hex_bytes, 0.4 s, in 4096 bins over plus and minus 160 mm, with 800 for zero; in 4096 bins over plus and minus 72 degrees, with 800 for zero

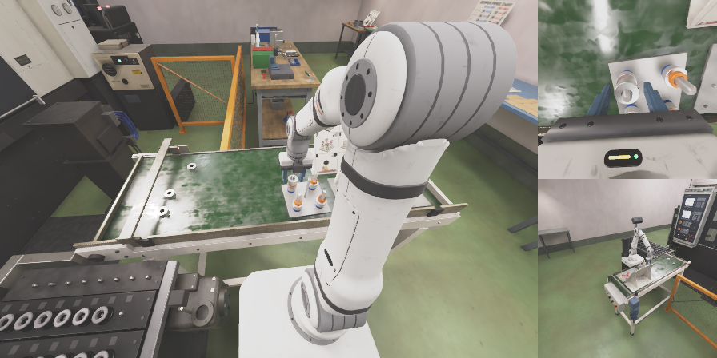R 93 516 464, 0 100 0, 99 0 11, 54. Base. Head -6 48. Camera 597, 0 74 67, 100 0 0

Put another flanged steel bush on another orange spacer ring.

8836C75CB800800800829800800800800800
